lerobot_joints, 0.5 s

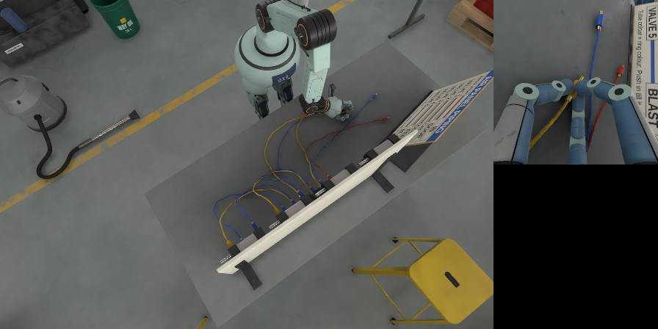R joints 11 49 125 -81 -55 63, 428 119 865, 29 76 -58, 92 -5 40, 7, tips 0 -11 144, 7 4 142, -10 11 145. Torso joints 314. Base. Camera 835 -601 2083, -35 14 -93, 55 83 -8
{"j1.pos": 10.9, "j2.pos": 48.6, "j3.pos": 124.8, "j4.pos": -81.3, "j5.pos": -55.1, "j6.pos": 63.3, "grip.pos": 5, "thumb_x.pos": 0.0, "thumb_y.pos": -11.1, "thumb_z.pos": 143.5, "index_x.pos": 7.2, "index_y.pos": 3.7, "index_z.pos": 142.5, "middle_x.pos": -10.2, "middle_y.pos": 10.7, "middle_z.pos": 144.8, "t1.pos": 313.6, "forward.pos": 0.0, "left.pos": 0.0, "turn_left.pos": 0.0}

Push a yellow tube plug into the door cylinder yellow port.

{"j1.pos": 11.5, "j2.pos": 42.7, "j3.pos": 127.2, "j4.pos": -84.5, "j5.pos": -54.6, "j6.pos": 67.6, "grip.pos": 0, "thumb_x.pos": 0.0, "thumb_y.pos": -8.4, "thumb_z.pos": 142.4, "index_x.pos": 8.9, "index_y.pos": 4.8, "index_z.pos": 144.3, "middle_x.pos": -8.8, "middle_y.pos": 6.0, "middle_z.pos": 143.7, "t1.pos": 313.7, "forward.pos": 0.0, "left.pos": 0.0, "turn_left.pos": 0.0}
